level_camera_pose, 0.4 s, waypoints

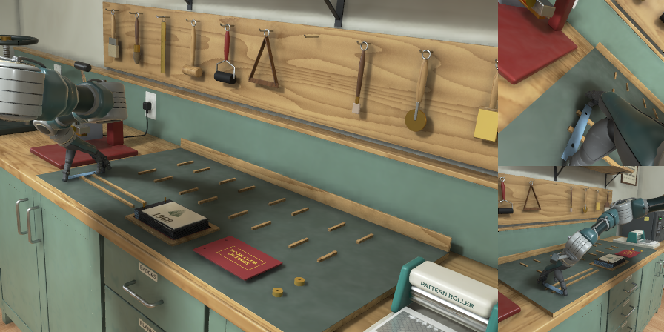R -492 582 1605, 2 100 2, 64 -3 77, 96, tips 14 -15 122, 24 127 113, 4 116 124, -15 127 112, -27 76 109. Base. Camera 612, 2 31 95, 100 -6 0
R377645651502600502564497577096t500500500i500500500m500500500r500500500l500500500 B500500500

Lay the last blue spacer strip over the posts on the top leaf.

Rt502507502m500492501l500501499
